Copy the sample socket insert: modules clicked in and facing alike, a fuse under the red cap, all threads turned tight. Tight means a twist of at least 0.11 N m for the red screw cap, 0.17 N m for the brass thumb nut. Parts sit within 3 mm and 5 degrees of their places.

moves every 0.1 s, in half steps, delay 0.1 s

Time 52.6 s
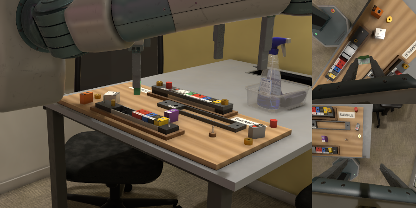C518 R552553504500600500562500421128e560501421 L486595595500600501519499598043e423526649

L495524394499602501500
L496526433499570501500
L497520464499540499500
L496512484
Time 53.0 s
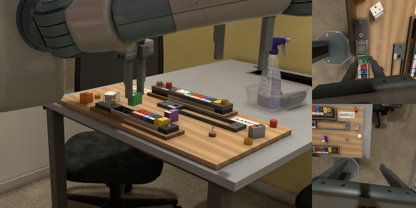C518 R552553504500600500562500421128e560501421 L485599578500600500568500573043e433529644

hold
L499500499500500500500
hold
hold
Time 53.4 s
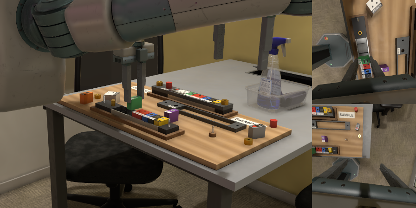C518 R552553504500600500562500421128e560501421 L485600577500600500571500570043e434529644

hold
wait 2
L496498501
hold
hold
